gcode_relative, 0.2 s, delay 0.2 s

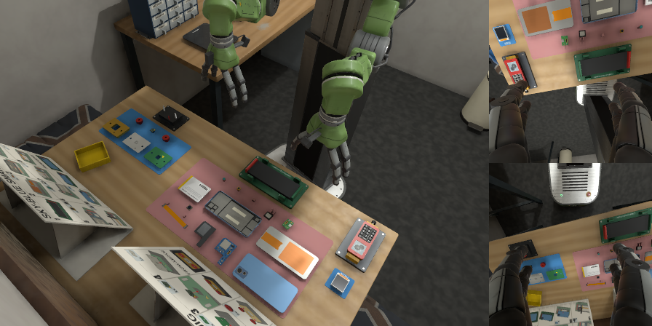R 383 -47 242, 0 0 -100, 0 100 0, 126, tips 18 -74 147, 18 74 147, -18 74 147, -18 -74 147. L 343 304 209, 0 0 -100, 0 -100 0, 126, tips 18 74 147, 18 -74 147, -18 -74 147, -18 74 147. Base. Camera 853 595 889, -41 -47 -79, -77 64 1

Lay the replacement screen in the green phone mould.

T1 G91 G1 X2.8 Y-1.9 Z-1.1
T2 G91 G1 X3.0 Y-1.6 Z-0.6 A0.1 B0.2 C0.0 S126.1
M100 (base) 29.5 -13.7 4.9
